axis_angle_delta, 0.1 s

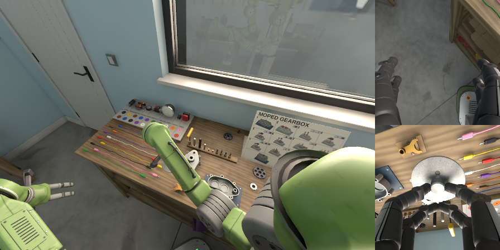R 470 -122 161, 13 -22 -97, 87 49 0, 20, tips 18 -17 147, 18 19 146, -18 7 143, -18 -4 143. L 510 390 167, 40 15 -91, 3 -99 -15, 126, tips 18 74 147, 18 -74 147, -18 -74 147, -18 74 147. Base. Camera 108 -36 776, 63 -28 -72, -41 -91 0

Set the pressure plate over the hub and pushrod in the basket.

right position: 0.1 0.1 0.0; rotation: -0.61 -0.79 -0.01 0.4; gripper: 0.5; thumb: 0.0 1.3 -0.5; index: 0.0 -1.9 -0.7; middle: 0.0 -1.0 -0.4; ring: 0.0 0.8 -0.4
left position: 0.1 0.2 -0.1; rotation: -0.86 -0.40 0.30 0.1
base: -4.7 -2.8 -6.0
